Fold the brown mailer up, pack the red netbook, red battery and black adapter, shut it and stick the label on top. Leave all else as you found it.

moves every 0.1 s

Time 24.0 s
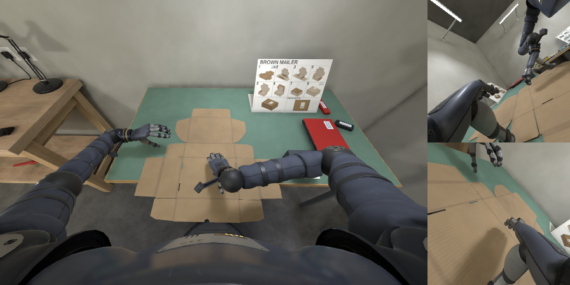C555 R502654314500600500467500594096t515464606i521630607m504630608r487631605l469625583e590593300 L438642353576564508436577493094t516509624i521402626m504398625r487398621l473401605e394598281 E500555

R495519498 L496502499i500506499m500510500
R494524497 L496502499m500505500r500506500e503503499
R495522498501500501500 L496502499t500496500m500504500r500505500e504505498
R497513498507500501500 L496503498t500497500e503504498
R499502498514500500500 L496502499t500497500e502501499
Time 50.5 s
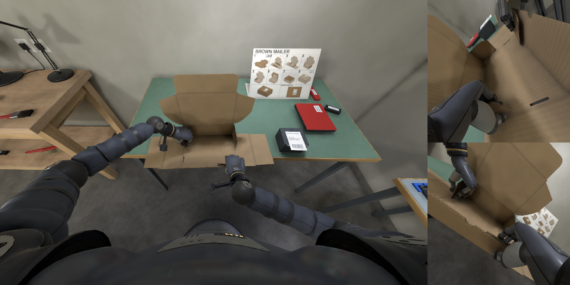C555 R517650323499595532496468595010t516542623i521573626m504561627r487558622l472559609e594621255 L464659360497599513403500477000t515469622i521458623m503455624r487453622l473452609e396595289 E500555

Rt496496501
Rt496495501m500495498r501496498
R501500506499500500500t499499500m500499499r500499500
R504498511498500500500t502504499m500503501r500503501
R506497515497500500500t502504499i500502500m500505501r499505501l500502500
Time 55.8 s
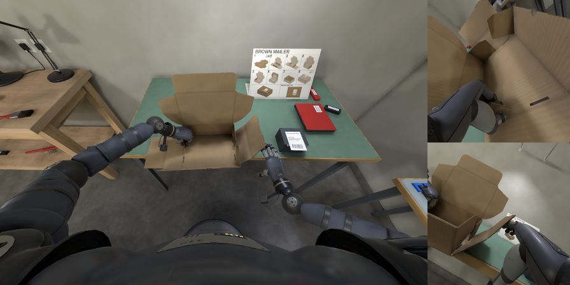C555 R552646330474569568500430571096t515477617i521622615m504617619r487617615l472614595e624596239 L464659360497599513403500477000t515469622i521458623m503456624r488454621l473452608e396595289 E500555

R481490502492512510500i501502499
R481491501492512510500i501500500
R481491501491512510500i500498501
R482492500492512509500i500497502
R488496501495507505500i500497502
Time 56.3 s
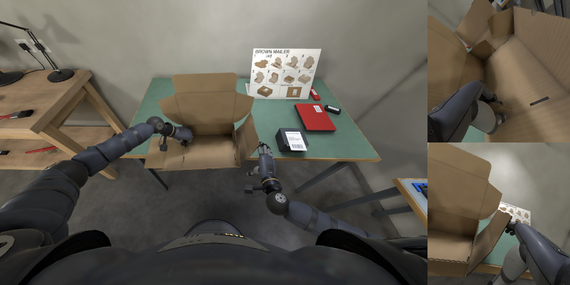C555 R543640329475573563528443577096t515476617i521621616m504617619r487617615l472614595e616607237 L464659360497599513403500477000t515469622i521458623m503456624r488454621l473452608e396595289 E500555

R495500502i500497502
Ri500497501
Ri501497501
hold
hold
R498501503
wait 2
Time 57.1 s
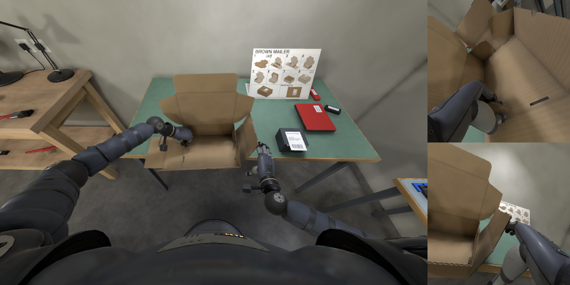C555 R542640329475574563528443577096t515477617i521616618m504617619r487617615l472614595e614608237 L464659360497599513403500477000t515469622i521458623m503455624r488454621l473452608e396595289 E500555

R499501504
hold
R499501503
R495499501503502499500t500508504i500492505m500492505r500492505l500492506
R487496498510506499500t500512506i500489507m500489507r500488506l500489508
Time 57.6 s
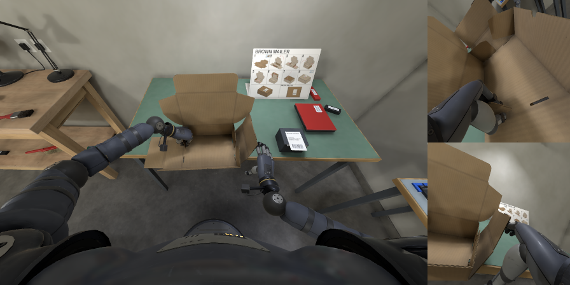C555 R541640329477571566530440574096t515481619i521613621m504613621r487613618l472610598e613609237 L464659360497599513403500477000t515469622i521458623m503455624r488454621l473452608e396595289 E500555

R481495495515508499500i500488506m500488505r500488505l500490507
R479496494516509498500i500490503m500488502r500489502
R481495499513507498500t500508502i500496501m500496500l500497502
R484494506510504498500t500502501i500496501m500496501l500497502
R487494510508501496500t500499500
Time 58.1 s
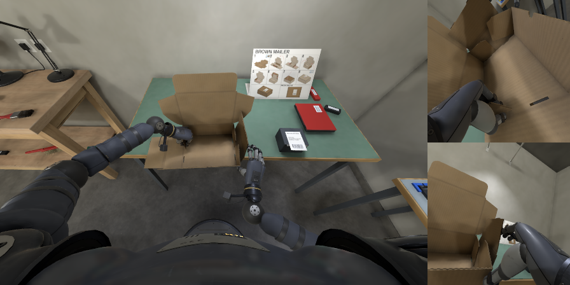C555 R533635328488553584535423554095t514490624i520601625m504601625r488600621l472601604e598620232 L464659360497599513403500477000t515469622i521458623m503456624r488454621l473452608e397595289 E500555

R489495511509498494500t501502500i500494501m500497500r500495500l500494503
R490497510511496492500m500498500
R490499510513494490500t502507502i501494500m500495500r500493500l500495502
R490501509510491489500t502507502i501494500m500494500r500493500l501495502
R491501508503488489500t502507502l500495502
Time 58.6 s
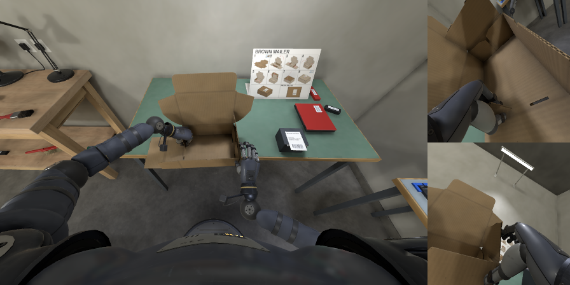C555 R528633331487539591519411541085t513494624i520592626m504595625r488592621l472594607e598621238 L464659360497599513403500477000t515469622i521458623m503456624r488454621l473452608e396595289 E500555

R493501508498486489500t502507502i501503501m500502500r500508500l500506497
R493501507496484489500t502508502i501503501m500503500
R492501507495483488500t501505501i501503500m500503500
R491502507495484488500t501501500i501502499m500502500
R491502507494484489500
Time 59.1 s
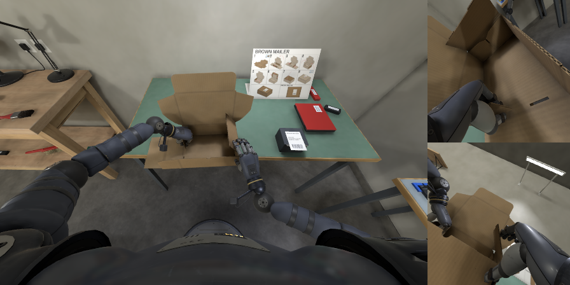C555 R524633333472548583489412546083t514498625i519595626m504597625r488600621l473596606e609613244 L464659361497599513403500477000t515469622i521458623m503456624r488454621l473452608e396595289 E500555

R491503507492485489500t501500500
R492503508490487490500t501499500i502502500m500501500
R493503509487490490500e513485520
R493504509484492490500t501499500i501494500m500495500r500487500l500493503e512483527
R493505509483493490500m500494500e510480533
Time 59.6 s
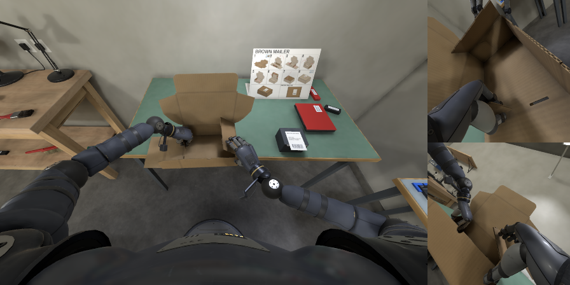C555 R520635335467570563461429559086t515494625i520595625m504595625r488592621l473592608e616605254 L464659361497599513403500477000t515469622i521458623m503455624r488454622l473452608e396595290 E500555

R493506509483493490500t500502500e509477537
R494508510483493490500t500502500e506475540
R495508509483493490500e503474540
R495508509483493490500t500501500e500474540
R495509509483495490500e496475539
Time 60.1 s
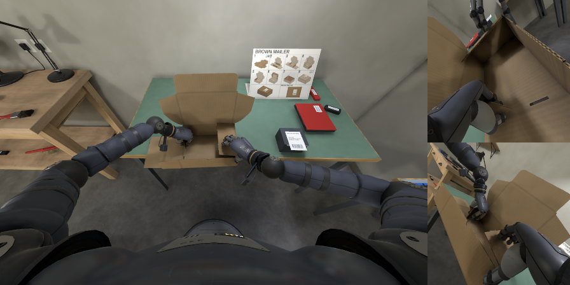C555 R518638336475590535443457570082t516494624i520591625m504592625r488587621l473589609e619592274 L464659361497599513403500477000t515469622i521458623m503455624r488454622l473452608e396595290 E500555

R496509509482498490500t499500500i501500500
R498509508483498490500t499500500
R500510507486496491500
R502509505490491493500m500501500
R505508502495486495500
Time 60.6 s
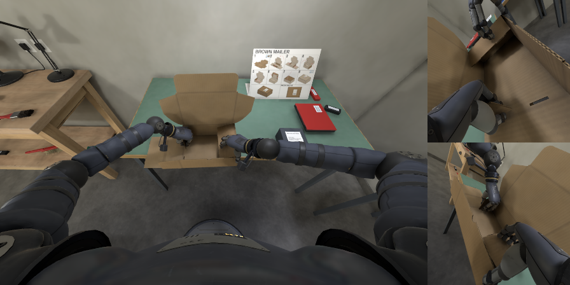C555 R519642337487598512430482570083t516493624i521591625m504592625r487588621l473589609e615581289 L464659360497599513403500477000t515469622i521458623m503455624r488454622l473452608e397595289 E500555

R508507500498482497500
R509507499499480497500
R508507505499481497500i500501500
R506507517501483497500e490464524
R504507526502486497500t500501500i500508500m500506500r500511501l499510496e482463529
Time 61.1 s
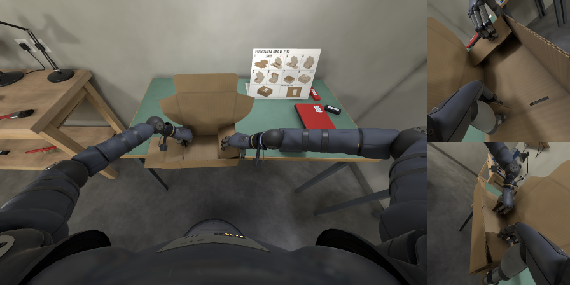C555 R522643340488599511411485542084t515494624i521592625m504593625r488589621l473590609e615566296 L464659361497599513403500477000t515469622i521458623m503455624r488454622l473452608e396595290 E500555

R504507530502489496500r499514500e478467528
R504506529503491496500m500505500r499513500e479478522
R504505528503491496500m500502500r500503500e488495511
R504505523500489496500r500498500e497517500
R505505518498486497500m499499501
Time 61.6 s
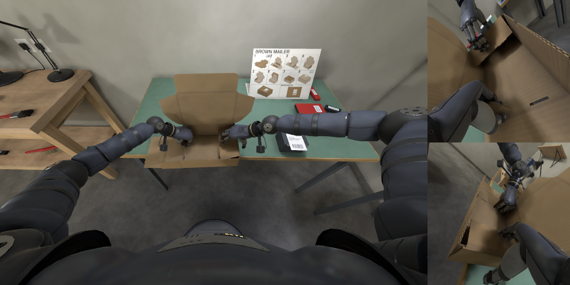C555 R525645352492599512403490523091t515495624i522600625m505601625r487601622l472599605e608560304 L464659360497599513403500477000t515469622i521458623m503455624r488454622l473452608e397595290 E500555

R506505518498484497500i499499500
R506505520498482496500m499498501
R503509518500486496500m499497500
R501514514502492497500
R500518511504496497500i499497501m499497500
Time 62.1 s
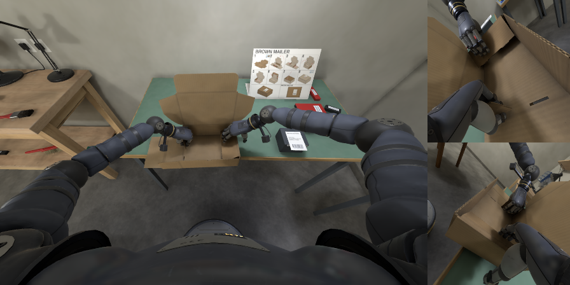C555 R527649359495599511400495500090t515495624i521600625m504600625r487600622l472599605e603570305 L464659360497599513403500477000t515469622i521458623m503455624r488454622l473452608e397595289 E500555

R500520509504499498500
R499515507503500498500
Rm501499501
Rm501499500
hold
R500503503500500500500t501503500i501501500m500501500r500498500l500498501
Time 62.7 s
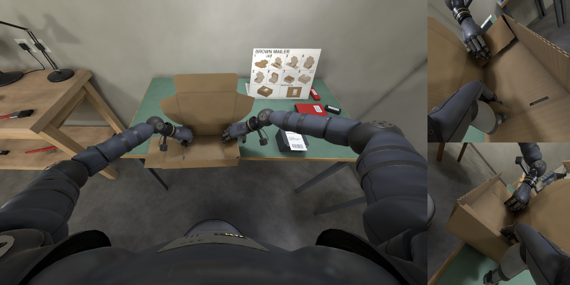C555 R527653361496599515400497499089t515495624i520599625m504599625r487600622l472599605e601572306 L464659360497599513403500477000t515469622i521458623m503455624r488454622l473452608e397595289 E500555

Rt502515501r500487501l498495502
Rt504528502m500501500r500487501l498495502
Rt503527501i500497500m500489500r500487501l499495502
Rt503524499i500490502m500487500r500487500l501494502
Ri500489502m500487500r500487500
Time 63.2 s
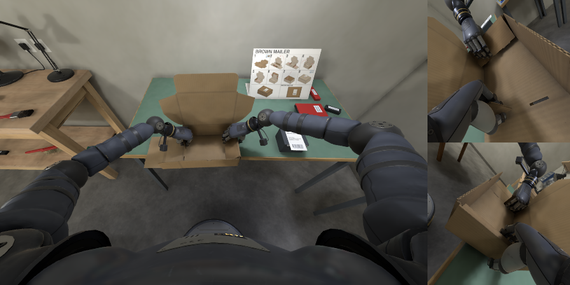C555 R527653361496599516400496499059t519522626i521598626m504594626r487589623l470593608e601572306 L464659360497599513403500477000t515469622i521458623m503455624r488454622l473452608e397595289 E500555

Rt501508499i500490501m500488499r500487499l500497501
Ri500495500m500487498r500487499l500498500
Rt500506498i500497500m500487498r501488498
Rt499505498i500496499m500489498l500498500
Rt498504498m501491499r502497498l501497500
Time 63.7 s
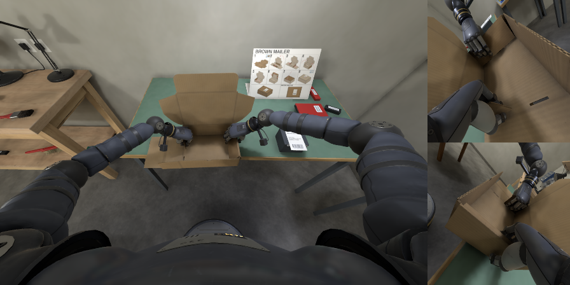C555 R527653361496599515400497499033t520533625i521585627m504575624r487574621l471587609e601572306 L464659360497599513403500477000t515469622i521458623m503455624r488454622l473452608e397595289 E500555

Rt498505498i500497499m501496501r502503498l501496500
Rt498507497i500496499m501502502r501508499l501496500
Rt497502499i500501499m500501501r499504501
R500503503499500499500t497494501i500495500r498497502l500495500
R501506503499500498500i500495500r499496501l500495500
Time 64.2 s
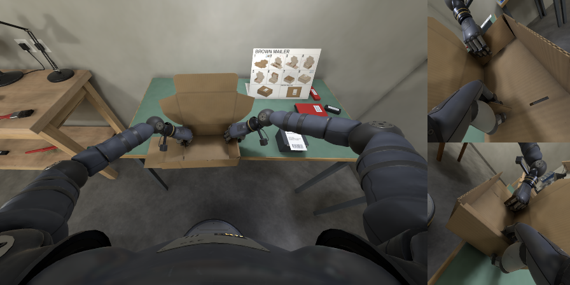C555 R527653361497599515400497499031t517532624i521581625m504576626r488577621l472581609e601572306 L464659360497599513403500477000t515469622i521458623m503455624r488454622l473452608e396595289 E500555

R503508503498500496500r500496500l500495500
R505508503498500495500t499498500i500494500r500495500l500495500
R505505503499500494500i500495500r500500501l500495500
R506503503499501493500t500502499i500499499r500500501e497486506
R506501503499501493500t501518494i500492498m500495498r500497499e497486506
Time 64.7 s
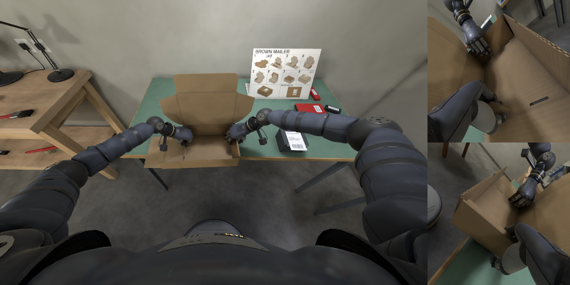C555 R530655361505599514400506499032t515528624i521575625m504575626r487575622l472573609e599569308 L464659360497599513403500477000t515469622i521458623m503455624r488454622l473452608e397595289 E500555

R506500503500500493500t503531487i499484496m500491497r500494498
R507499503500500493500t504534484i499479495m500488496l500497500
R509498503500500493500t503520490
R509498503500500494500t502514493i500480495m500488497r501494499
R510498504500501494500t502513493i500479494m500488497l501497500
